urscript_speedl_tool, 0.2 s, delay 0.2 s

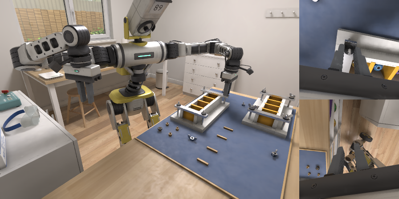R -219 251 537, 0 100 0, -93 0 36, 22. L 423 354 849, 0 100 0, -68 0 -73, 21. Base. Camera 452, 0 42 91, 100 -1 0

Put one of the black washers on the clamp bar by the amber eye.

speedl(in_tool([0.000, 0.000, 0.000, 0.00, 0.00, 0.00]), a=5) # right
rq_move(205) # right
speedl(in_tool([0.000, 0.000, 0.000, 0.00, 0.00, 0.00]), a=5) # left
rq_move(182) # left
set_base([0.000, 0.000, 0.00])
